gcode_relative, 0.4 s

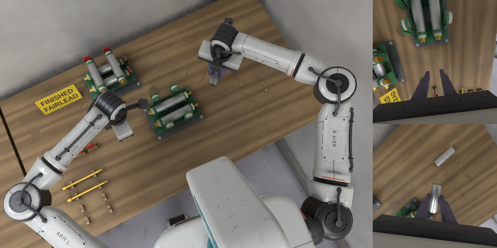R 567 -176 109, 4 -1 -100, -64 -77 -1, 29. L 479 189 96, 0 8 -100, -99 -16 -1, 33. Base. Camera 187 57 1128, 23 -7 -97, -32 -95 -1

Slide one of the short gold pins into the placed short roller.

T1 G91 G1 X-19.2 Y47.8 Z17.7 A-0.6 B-0.9 C16.4 S19.4
T2 G91 G1 X-36.5 Y87.3 Z-8.2 A4.7 B1.0 C0.0 S32.8
